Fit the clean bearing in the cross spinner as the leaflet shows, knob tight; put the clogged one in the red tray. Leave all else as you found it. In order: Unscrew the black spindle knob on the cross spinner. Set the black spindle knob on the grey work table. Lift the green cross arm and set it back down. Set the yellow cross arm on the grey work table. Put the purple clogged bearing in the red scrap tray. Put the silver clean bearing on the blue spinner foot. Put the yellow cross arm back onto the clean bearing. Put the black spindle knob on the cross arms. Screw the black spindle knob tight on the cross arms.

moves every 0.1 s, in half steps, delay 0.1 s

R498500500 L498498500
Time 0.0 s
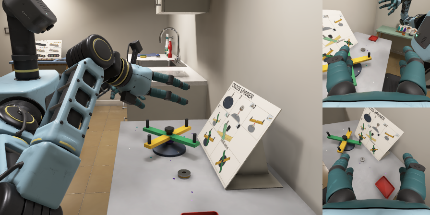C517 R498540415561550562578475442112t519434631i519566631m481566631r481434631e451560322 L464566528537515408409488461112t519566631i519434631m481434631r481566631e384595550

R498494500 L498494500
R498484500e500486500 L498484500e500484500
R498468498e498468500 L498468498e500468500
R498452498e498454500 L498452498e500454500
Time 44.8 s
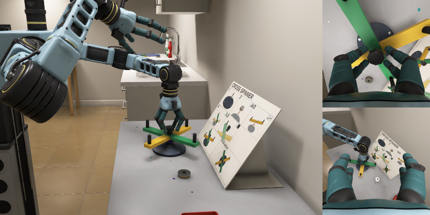C517 R486509468561550562578476442112t519434631i519566631m481566631r481434631e438528376 L507598514500600500593500536035t519526631i519474631m481474631r481526631e453536569

L496500503
hold
hold
Lt500489500i500511500m500511500r500489501
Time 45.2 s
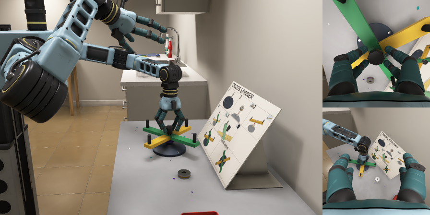C517 R486509468561550562578476442112t519434631i519566631m481566631r481434631e438528376 L507598514500600501594500535035t519526631i519474631m481474631r481526631e454536569

Lt500496499i500506498m500506498r500495499
Lt500488496i500519494m500519494r500482495
Lt500495500i500505500m500501500r500499500
Lt500497501i500497501m500499500r500501500
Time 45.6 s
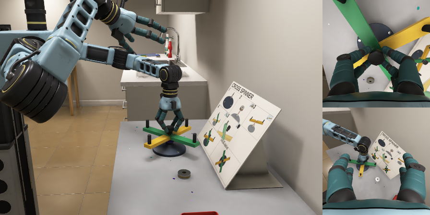C517 R486509468561550562578476442112t519434631i519566631m481566631r481434631e438528376 L507598514500600501594500535018t519517629i519483629m481481630r481519630e453536569

L498498502498492500500t500496499i500509497m500512496r500487496
L498498500500456500500t500488494i500523490m500526489r500475489e500498498
L498498500500416498500t500486492i500526487m500529486r500473487
L498498500500386498500t499487494i500523489m500527487
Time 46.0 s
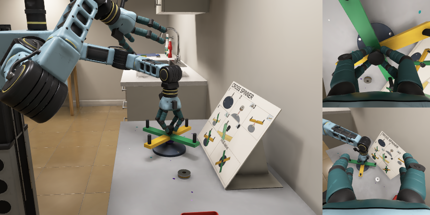C517 R486509468561550562578476442112t519434631i519566631m481566631r481434631e438528376 L507598514499600501588500547014t519515629i519485630m481482630r481518630e453536569

L498496502500374498500t499486493i500526486m500529485r500471485e500502500
L498496502500370500500t499484492i500529483m500532482r500468482
L498496502500370500500t499481491i500532481m500535479r500465480
L498496502500368500500
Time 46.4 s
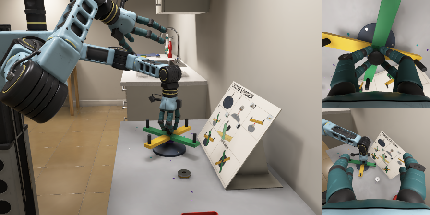C517 R486509468561550562578476442112t519434631i519566631m481566631r481434631e438528376 L507598514500600500535500594012t519514629i519486629m481483630r481517630e453536569

L498496502500368500500t499482491r500465479
L498494502500370500500e499504496
L499494504500370500500
L499494504500370498500
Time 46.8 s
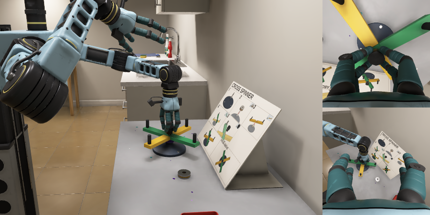C517 R486509468561550562578476442112t519434631i519566631m481566631r481434631e438528376 L507598514499600500460500592012t519514629i519486629m481483630r481517630e453538569

L499494504502368498500
L499494504500368500500
L499494504500370500500e499506496
L499494504500370500500
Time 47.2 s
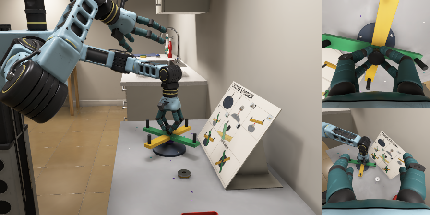C517 R486509468561550562578476442112t519434631i519566631m481566631r481434631e438528376 L507598514500600500407500538012t519514629i519486629m481484630r481517630e453540568

L497494505500370500500
L497494505500368498500
L497492505500368498500
L497492505502370500500e497504496
